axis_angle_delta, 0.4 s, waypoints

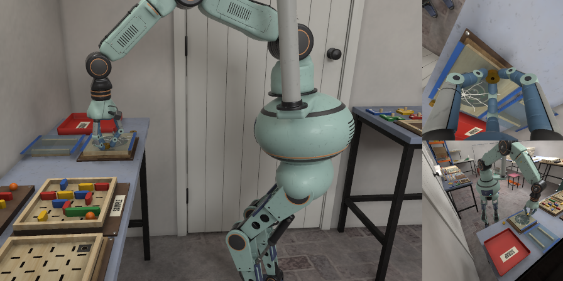R 444 396 48, 0 -1 -100, 75 66 -1, 21, tips 0 -18 146, 16 11 146, -15 9 146. Base. Camera -327 1221 457, 41 -85 -34, -90 -44 2

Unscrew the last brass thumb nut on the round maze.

position: -0.1 0.0 0.1; rotation: 0.00 0.01 1.00 51.2; gripper: 0.6; thumb: 0.0 0.7 -0.4; index: -0.8 -1.0 -0.5; middle: 1.2 -0.6 -0.6
base: 0.0 0.0 0.0
